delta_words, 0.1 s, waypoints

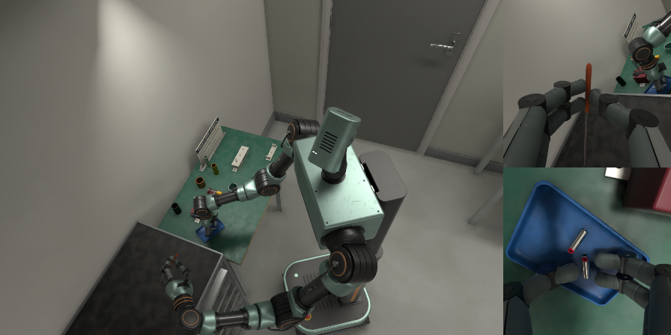R -376 1522 723, 0 100 1, 19 -1 98, 14, tips 0 -16 129, 12 15 130, -12 15 130. L -404 1106 404, -39 22 89, 69 71 13, 0, tips 0 10 145, 12 -8 146, -12 -7 146. Base. Camera 1533, -10 81 57, 99 12 0

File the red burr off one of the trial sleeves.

R down 8 ccw 1 open 1t500500500i500500500m500500500 L away 1 tipright 1 open 1t500485493i500511495m500512495 B500500500
